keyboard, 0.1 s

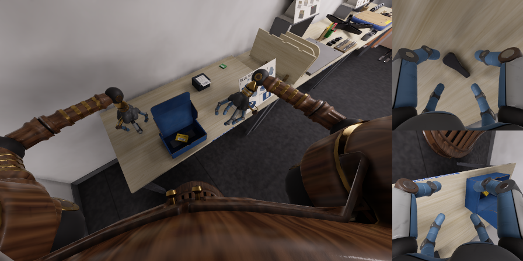R 187 676 475, -49 82 -30, -87 -41 29, 104, tips 0 -62 179, 61 0 178, 0 62 178, -62 0 179. L -413 772 481, 1 100 0, -83 0 -56, 109, tips 0 64 178, 65 0 179, 0 -65 178, -65 0 179. Base. Camera 812, 0 87 49, 100 0 0

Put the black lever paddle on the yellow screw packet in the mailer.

L> f6
